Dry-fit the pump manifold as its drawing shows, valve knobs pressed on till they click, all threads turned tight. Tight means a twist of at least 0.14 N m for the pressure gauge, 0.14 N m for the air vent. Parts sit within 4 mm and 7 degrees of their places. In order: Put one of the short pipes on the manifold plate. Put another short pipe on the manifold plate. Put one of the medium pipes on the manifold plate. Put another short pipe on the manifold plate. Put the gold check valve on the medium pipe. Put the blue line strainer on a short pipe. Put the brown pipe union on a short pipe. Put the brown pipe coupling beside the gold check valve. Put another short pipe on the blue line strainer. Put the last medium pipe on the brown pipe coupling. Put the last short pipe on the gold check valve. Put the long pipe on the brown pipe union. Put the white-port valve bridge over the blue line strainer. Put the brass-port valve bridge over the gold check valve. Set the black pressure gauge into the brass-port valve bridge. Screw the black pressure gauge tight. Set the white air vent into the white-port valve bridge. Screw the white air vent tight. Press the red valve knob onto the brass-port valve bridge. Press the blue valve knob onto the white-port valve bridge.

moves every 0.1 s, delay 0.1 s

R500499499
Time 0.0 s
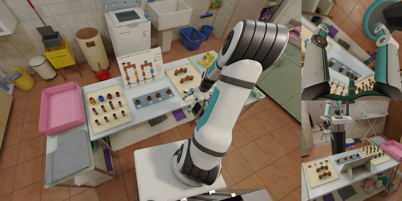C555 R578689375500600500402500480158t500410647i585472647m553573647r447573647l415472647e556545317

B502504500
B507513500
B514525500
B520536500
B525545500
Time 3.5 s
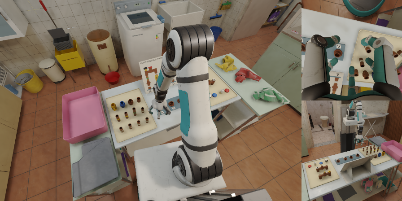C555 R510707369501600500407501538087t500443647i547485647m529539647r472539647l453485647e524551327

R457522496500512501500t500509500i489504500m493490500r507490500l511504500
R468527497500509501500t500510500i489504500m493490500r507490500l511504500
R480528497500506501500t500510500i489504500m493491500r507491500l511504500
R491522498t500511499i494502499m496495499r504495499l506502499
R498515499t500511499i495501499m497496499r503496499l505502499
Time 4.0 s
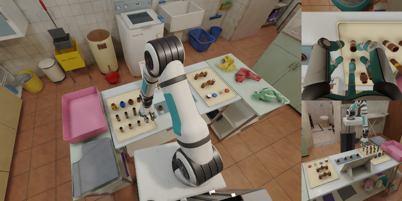C555 R493721367501600500415501553054t500458647i531490647m518525647r482525647l469490647e509562333

R501507499t500511500
Rt500502499i495501498m497496498r503495498l505502498
Rt500511495i481506491m489484491r511484491l519506491
Rt500502501i500500501m500500501r499500501l500500501
Rt500501502
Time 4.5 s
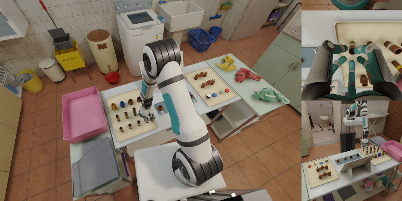C555 R492723367500600500415500553027t500472644i518494642m511515642r489515642l482494642e508565335

Ri508498504m505507504r495507504l492497504
R502499499t500501500i504499501m503504501r498504501l496498501
hold
R502498499
hold
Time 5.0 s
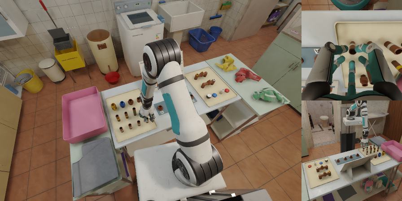C555 R492723367500600500415500553040t500472646i526491646m517523646r484522646l474491646e508565335

hold
hold
R502509497t500503500i497501500m498498500r502497500l503501500
R502517495t500505500i496501500m497496500r502496500l504502500
R502518496i496501500r502496500
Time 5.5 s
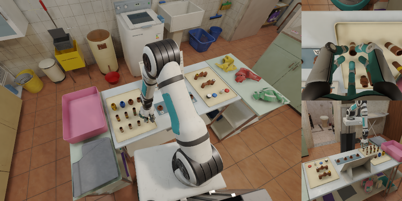C555 R493726366500600500415500553037t500474646i525492646m516522646r485521646l475491646e507566336

R501513498t500505500i496501500m497496500r503496500l504502500
R501507498t500504500i496501500m497496500r503496500l504501500
Rt500504500i496502500m497496500r503496500l504501500
Rt500505500i495502500m497496500r503496500l505501500
Ri495502500m497496500r503496500l505501500
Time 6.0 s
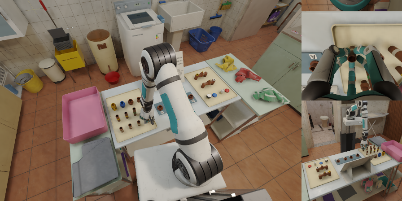C555 R493731365500600500415500553024t500480647i520494647m512516647r488516647l480494647e506571338

Rt500499500i497501500m500499500r501500500l505502500
Rt500501499i498500499m499498499r502498499l501500499
Rt500507497i491503495m494492495r506491495l508503496
Rt500513494i483505490m489485490r511485490l515505490
R501498500t500516491i478507486m486481486r514481486l521507487
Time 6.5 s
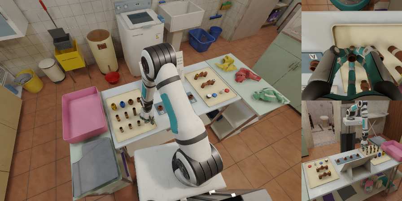C555 R493731365500600500415500553020t500483647i518495647m511515647r489514647l484495646e506571338

R501489500
R503479500l519506488
R511471504i479506487
R520468511
R531472518
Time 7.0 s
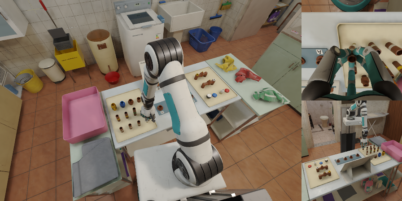C555 R496721367500600500415500553019t500483646i517495646m511515647r489514647l485495646e509565335

R538478523
R543484526
R545488526
R545490526r515483486
R545491527
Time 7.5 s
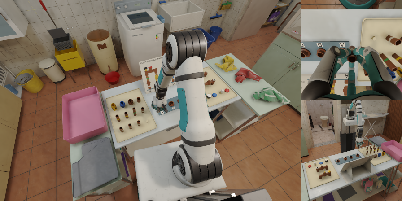C555 R519711382499600500415500553019t500483646i517495646m511515647r489514647l485495646e527558335

R546492527
R546492527
R545492527
R545493526
R545494527l518506489
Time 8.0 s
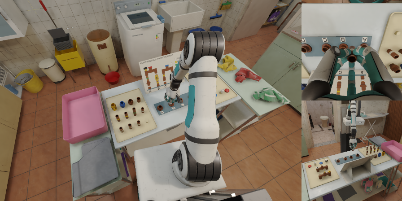C555 R541708395499600500415500553019t500483646i517495646m511514647r490514647l485495646e538560338

R545494527
R545494527
R545494526
R545496527
R545497527
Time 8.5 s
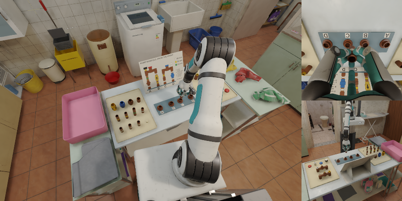C555 R568705412500600500415500553019t500483646i517495646m511514647r490514647l485495646e553569342

R544499526
R542501525
R536507521
R529513517
R520517511
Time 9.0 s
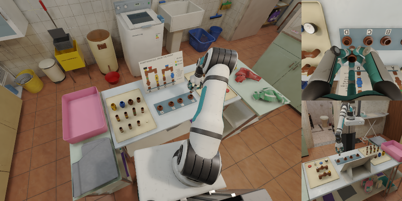C555 R587707423499600499415500553019t500483646i517495646m511514647r490514647l485495646e562580347

R511517506
R504513502i479505487m485482486r516484486l517506489
R500509500
R499504499
hold
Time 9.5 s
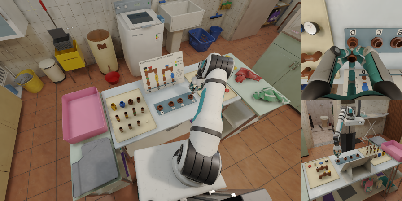C555 R592715426500600500415500553019t500483646i517495646m511514647r490514647l485495646e565590350

hold
hold
hold
hold
R499499498l517505490
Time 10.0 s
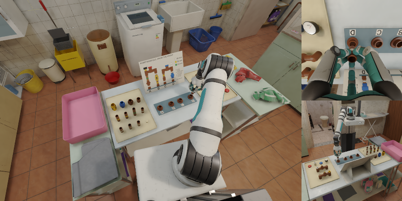C555 R592715426500600500415500553019t500483646i517495646m511514647r490514647l485495646e565590350

hold
R499498499
hold
hold
R498511499499500499500
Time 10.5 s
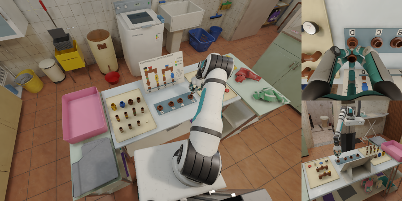C555 R591715426500600500415500553019t500483646i517495646m511514647r490514647l485495646e565590350

R497523499
R498523499
R500514499
R500510499
R500510498
